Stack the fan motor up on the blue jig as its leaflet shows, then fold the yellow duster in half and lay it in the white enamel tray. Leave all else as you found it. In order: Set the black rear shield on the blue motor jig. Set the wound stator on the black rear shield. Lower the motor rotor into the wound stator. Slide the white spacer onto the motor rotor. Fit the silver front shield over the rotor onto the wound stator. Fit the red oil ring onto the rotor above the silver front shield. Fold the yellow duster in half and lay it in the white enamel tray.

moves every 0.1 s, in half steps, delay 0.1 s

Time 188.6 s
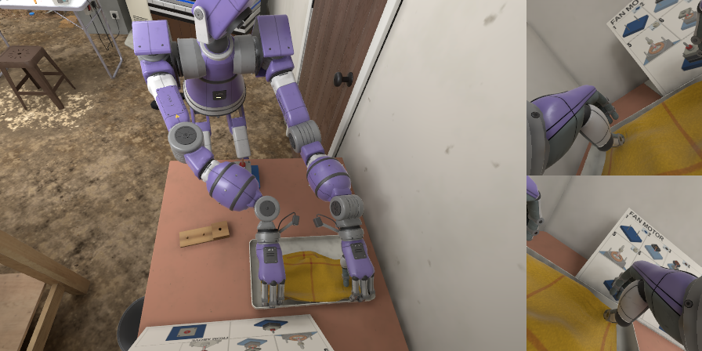C553 R517680289504588452506452412030t515524624i521569625m504569625r487570622e452634377 L568680292508588453486548587030t515476624i521430625m504431625r488432622e542651407

R499470497e495478493 L500472496
R499456502500500500500e485474485 L502456501
R498448508504500500500 L500444509502500501500
R498440517506500501500 L499438522506500501500
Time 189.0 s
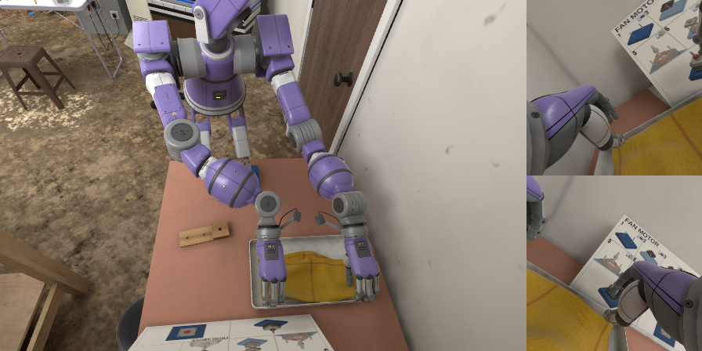C553 R516672290503588453506453412030t515524624i521570625m504569625r487570622e449629374 L568672293508588453486548587030t515476624i521431625m504431625r488431622e543651407

R499432527509500500500 L498430533508500502500
R498432542509500500500 L496430546508500502500
R495432552 L495434556506500501500
R497444557e466468487 L495446561504500500500e526520528
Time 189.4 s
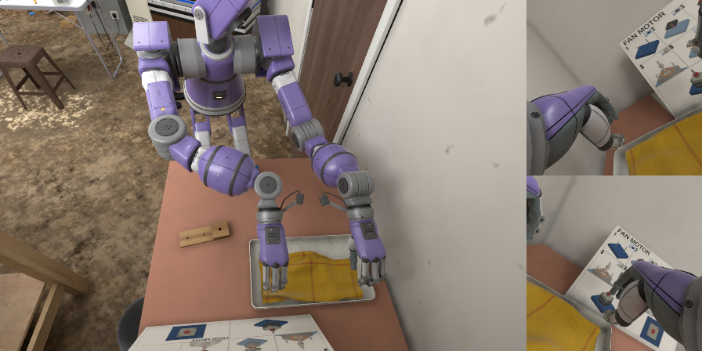C553 R516658298503590457506457410030t515524624i521570625m504569625r487570622e442622371 L567658302507590457486543589030t515476624i521431625m504431625r488430622e546653411

R497456557502500501500e473472490 L497458557
R497472548e483482493 L497472548
R496482537e484488496 L498482538
R499492520e496496498 L497492519
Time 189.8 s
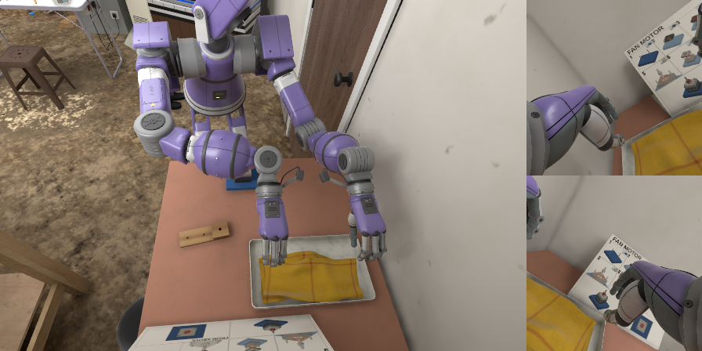C553 R515651308503590458507457410030t515524624i521570625m504569625r487570622e438618369 L566651312507590458486543589030t515476624i521431625m504431625r488430622e550657416

Re500500500 L499498506
L500500500
hold
hold
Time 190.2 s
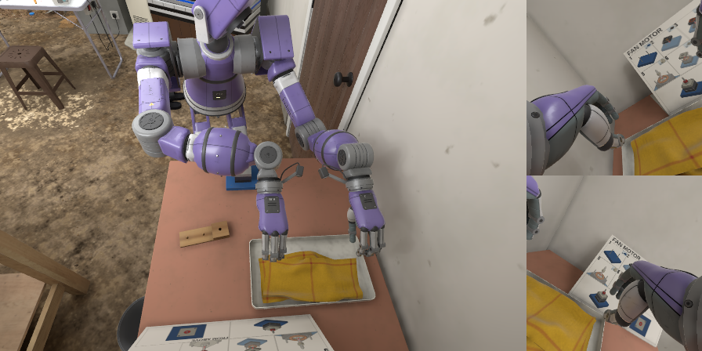C553 R515651309503591458507458410030t515524624i521570625m504569625r487570622e438618369 L566651313507591458486542589030t515476624i521431625m504431625r488430622e550657416

hold
hold
hold
hold
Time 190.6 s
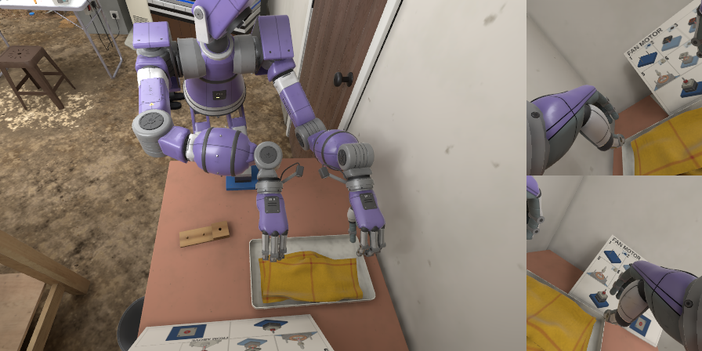C553 R515651309503591458507458410030t515524624i521570625m504569625r487570622e438618369 L566651313507591458486542589030t515476624i521431625m504431625r488430622e550657416

hold
hold
hold
hold
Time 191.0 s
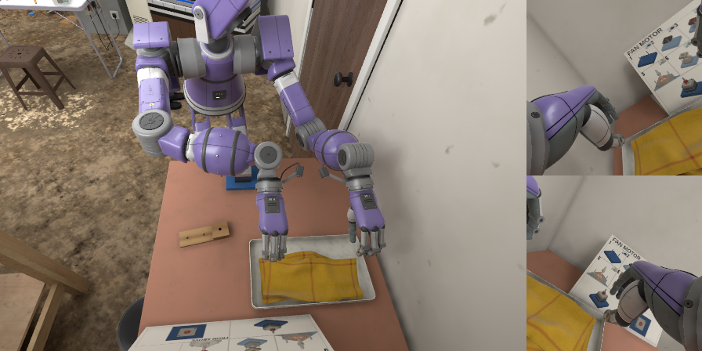C553 R515651309503591458507458410030t515524624i521570625m504569625r487570622e438618369 L566651313507591458486542589030t515476624i521431625m504431625r488430622e550657416

done
